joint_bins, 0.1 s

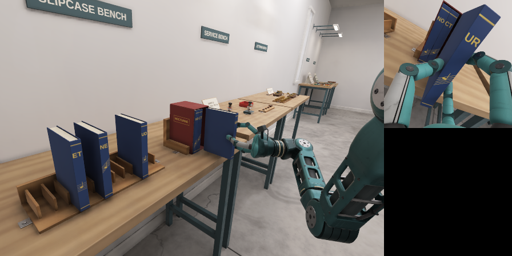R joints 84 12 101 96 -100 23, 356 -384 106, 92 -39 2, -39 -92 0, 43, tips 0 -16 153, 32 18 153, -32 18 152. Torso joints 580. Base. Camera 336 354 377, 23 -92 -32, -97 -26 5

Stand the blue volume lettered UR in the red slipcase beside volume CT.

127 129 123 130 127 123 49 128 128 128 128 128 128 128 128 128 128 128 128 128
